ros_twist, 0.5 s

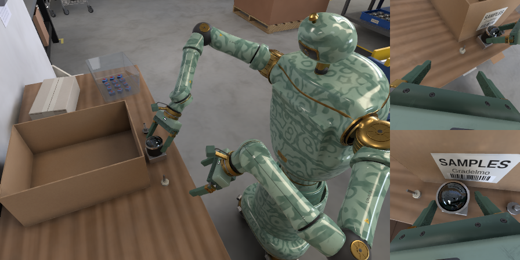R 637 -206 70, 62 22 -75, 34 -94 0, 90. L 563 68 146, 53 -45 -72, -64 -77 0, 110. Camera 752 497 779, -27 -68 -68, -93 38 0

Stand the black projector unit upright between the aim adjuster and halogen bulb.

right_twist: {linear: {x: -0.119, y: -0.043, z: 0.144}, angular: {x: -0.01, y: -0.01, z: -0.01}}
right_gripper: {position: 0.110}
left_twist: {linear: {x: 0.000, y: 0.000, z: 0.000}, angular: {x: 0.00, y: 0.00, z: 0.00}}
left_gripper: {position: 0.110}
